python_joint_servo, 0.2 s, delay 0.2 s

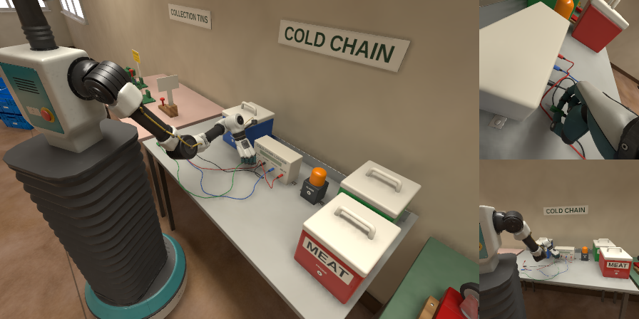R joints 20 24 67 -9 -99 119, 409 -523 42, 15 -1 -99, -62 -78 -9, 1, tips 20 33 107, 19 55 109, 6 45 63, -10 43 56, -22 42 51. Torso joints 447. Base. Camera -515 -777 771, 76 25 -60, 34 -94 4
arm.servo_j([0.357, 0.417, 1.162, -0.156, -1.728, 2.082])
arm.gripper.move(0.001)
arm.move_thumb(0.020, 0.033, 0.107)
arm.move_index(0.019, 0.055, 0.109)
arm.move_middle(0.006, 0.045, 0.063)
arm.move_ring(-0.010, 0.043, 0.056)
arm.move_little(-0.022, 0.042, 0.051)
torso.move(0.447)
base.move(0.000, 0.000, 0.000)

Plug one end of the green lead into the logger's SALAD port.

arm.servo_j([0.339, 0.417, 1.178, -0.166, -1.696, 2.067])
arm.gripper.move(0.000)
arm.move_thumb(0.020, 0.040, 0.103)
arm.move_index(0.021, 0.045, 0.103)
arm.move_ring(-0.010, 0.044, 0.055)
